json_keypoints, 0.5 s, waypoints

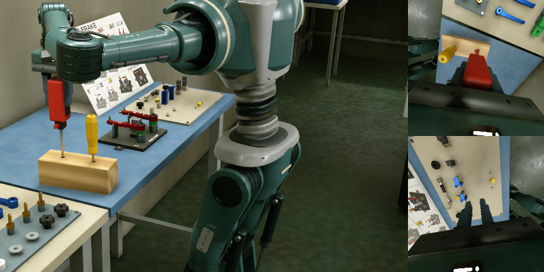R 423 -321 146, 0 0 -100, -99 -17 0, 19. L 356 351 222, -1 0 -100, 96 28 0, 42. Base. Camera -663 1384 734, 46 -80 -39, -86 -52 4
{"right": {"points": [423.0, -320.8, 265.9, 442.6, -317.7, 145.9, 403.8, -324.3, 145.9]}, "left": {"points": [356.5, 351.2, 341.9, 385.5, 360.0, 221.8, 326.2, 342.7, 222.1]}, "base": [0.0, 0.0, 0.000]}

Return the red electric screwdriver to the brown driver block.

{"right": {"points": [423.0, -321.0, 266.1, 442.6, -317.8, 146.1, 403.8, -324.4, 146.1]}, "left": {"points": [356.4, 351.3, 330.2, 380.6, 358.7, 210.1, 330.9, 344.2, 210.3]}, "base": [-0.1, 0.1, 0.000]}
